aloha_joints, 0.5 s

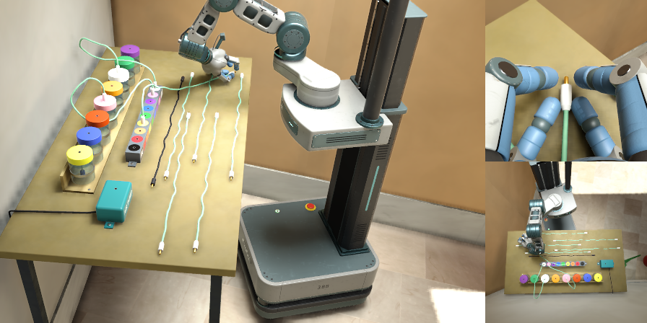R joints 69 -56 56 106 55 47 -122, 264 -407 25, -69 -41 -60, 0 82 -57, 26, tips 0 -24 157, 24 0 158, 0 21 156, -21 0 156. Torso joints 582. Base. Camera 729 1456 1049, -22 -76 -61, -97 23 6
[1.211, -0.969, 0.969, 1.856, 0.967, 0.812, -2.125, 0.16, 0.000, -0.024, 0.157, 0.024, 0.000, 0.158, 0.000, 0.021, 0.156, -0.021, 0.000, 0.156, 0.582, 0.000, 0.000, 0.000]

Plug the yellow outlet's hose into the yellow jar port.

[1.210, -0.964, 0.985, 1.847, 0.960, 0.806, -2.122, 0.11, 0.000, -0.019, 0.154, 0.015, 0.000, 0.154, 0.000, 0.016, 0.153, -0.016, 0.000, 0.154, 0.581, 0.000, 0.000, 0.000]
